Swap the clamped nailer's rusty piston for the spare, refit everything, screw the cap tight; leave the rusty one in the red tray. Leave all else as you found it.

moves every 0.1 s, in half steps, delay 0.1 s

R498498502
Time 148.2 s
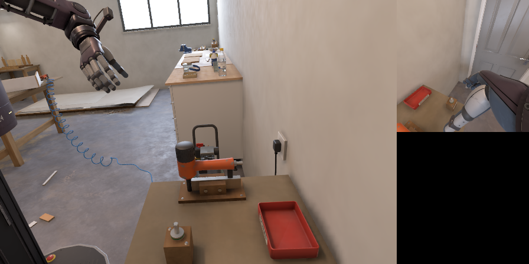C524 R453529389555583503505500400080t513490603i518589604m503590605r489590602l476588586e382472368

R498492502
R498480502e500482500
R498462502e500464500
R498452502e500452500
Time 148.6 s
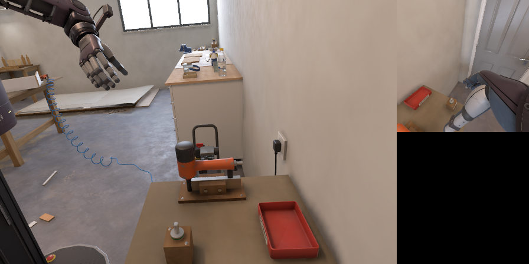C524 R453527389555583503505500400080t513490603i518589604m503590605r489590602l476588586e382471368

R496454503e500454500
R496462503e502460500
R498478502e502476500
hold
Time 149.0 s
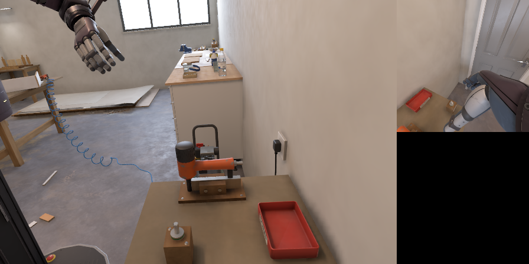C524 R453518389555583503505500400080t513490603i518589604m503590605r489590602l476588586e381462368

hold
hold
hold
hold
B505500500
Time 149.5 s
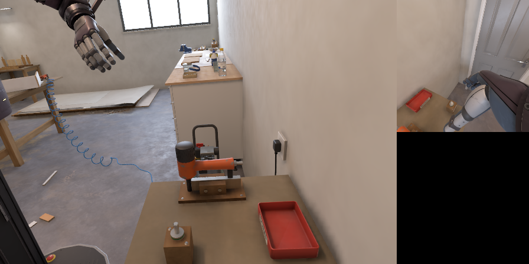C524 R453518389555583503505500400080t513490603i518589604m503590605r489590602l476588586e382461368

B514500500
B526500500
B538500500
B548500500
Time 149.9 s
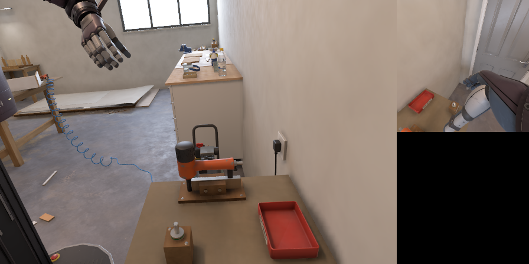C524 R460517390556583503505500400080t513490603i518589604m503590605r489590602l476588586e387461369

B554500500
B558500499
B559500499
B559500500
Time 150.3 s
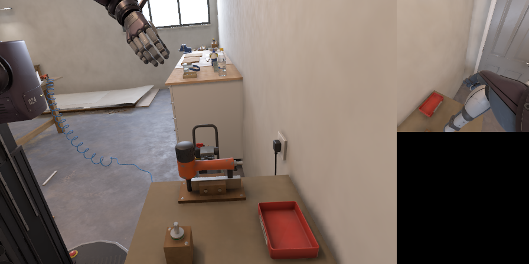C524 R484518393555583503505500400080t513490603i518589604m503590605r489590602l476588586e409461372

B556500500
B549500500
B541500500
B531500500
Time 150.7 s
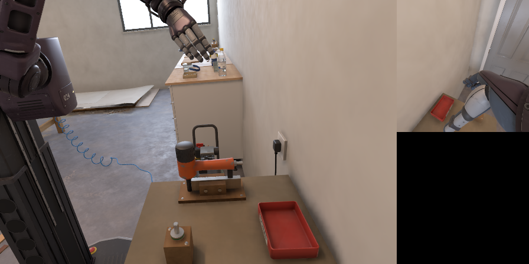C524 R508519397555584503505500400080t513490603i518589604m503590605r489590602l476588586e433461376

B520500500
hold
hold
hold
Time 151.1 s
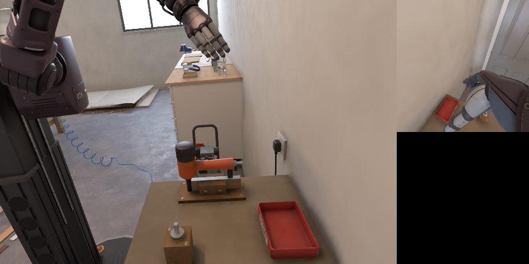C524 R515518398555583503505500400080t513490603i518589604m503590605r489590602l476588586e442461377

hold
hold
hold
hold
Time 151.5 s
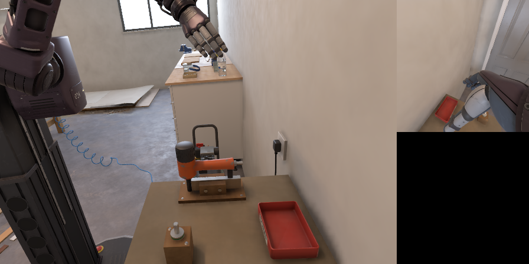C524 R514518398555583503505500400080t513490603i518589604m503590605r489590602l476588586e442461377

hold
hold
R496500503
R497504506504502501500
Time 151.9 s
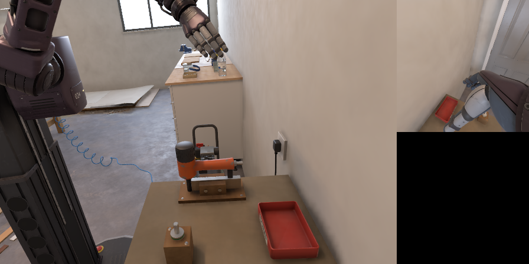C524 R514518398555583503505500400080t513490603i518589604m503590605r489590602l476588586e442461377

R496512513512504502500
R493520521523506503500e502502498
R488528530533510504500e500500498
R481534541543514506500e500500498
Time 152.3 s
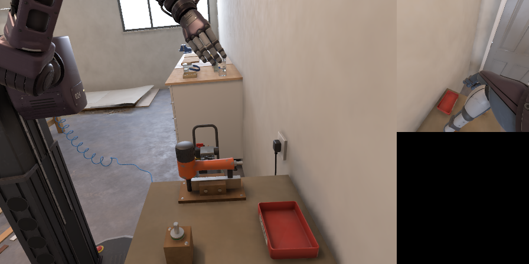C524 R513521401554584510501511401080t513490603i518589604m503590605r489590602l476588586e443461377

R479536551552520509500e501504496
R476536562560526510500e503504494
R475534572570534511500e505506491
R475530582577542514500e505506489
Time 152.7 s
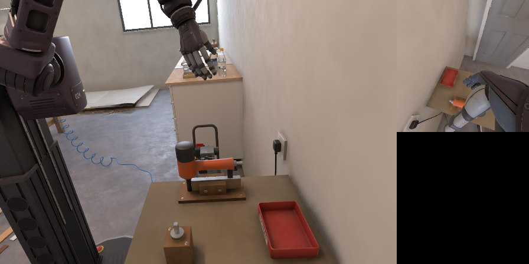C524 R509528412553578532485546413080t513490603i518589604m503590605r489590602l476588586e443462377

R475520588583550519500e507508489
R478506596588558523500e507508489
R485490597592568526500e506508487
R494476594595578532500e506510487
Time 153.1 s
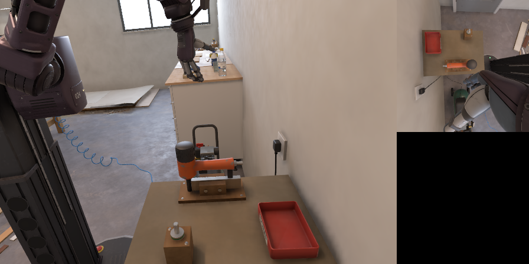C524 R505531430560560552453580462080t513490603i518589604m503590605r489590602l476588586e445463376

R507464586596586538500e506512487
R522454572597592544500e508512487
R536446556597598550500e508512485
R547446534594602556500e508512485
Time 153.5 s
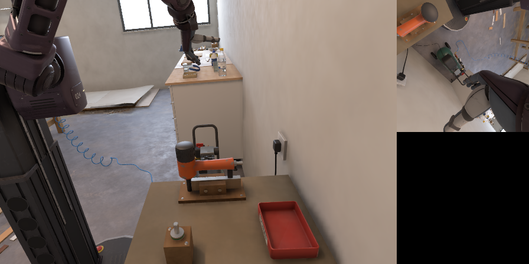C524 R509523446577546544436560549080t513490603i518589604m503590605r489590602l476588586e446465374

R556454515593608562500e508514487
R557476501592616573500
R543512490590622583500
R528548482585626590500
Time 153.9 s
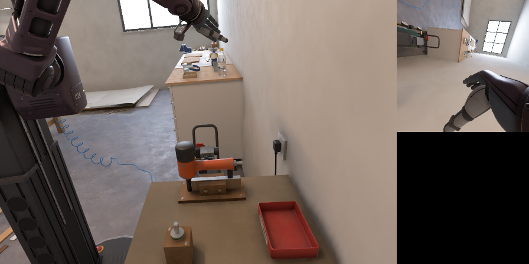C524 R519517447576563517488489599080t513490603i518589604m503590605r489590602l476588586e447467373

R512570470578628588500e517508518
R499584460572630583500e517508520
R483588448560630573500e515508520
R468590438549628564500e513508522
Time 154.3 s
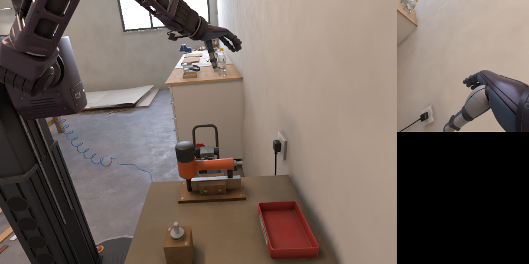C524 R521532440536593508578465551080t513490603i518589604m503590605r489590602l476588586e450468376

R455588431537626554500e511506523
R442580429526620545500e511506523
R432570430515612536500
R427558433506602527500
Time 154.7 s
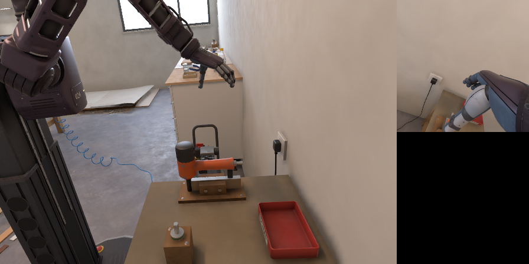C524 R511549427510599514594495466080t513490603i518589604m503590605r489590602l476588586e453470380

R427544437497592521500
R428534443490580517500
R433524452488566514500e508506513
R442516461487554510500e509508507
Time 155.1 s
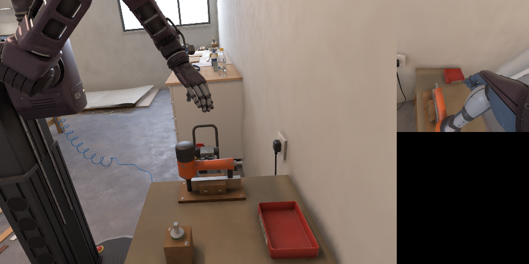C524 R497557414503600509558505419080t513490603i518589604m503590605r489590602l476588586e454471384

R454508470487542508500e507506505
R465504478489530506500
R476502489492518503500
hold
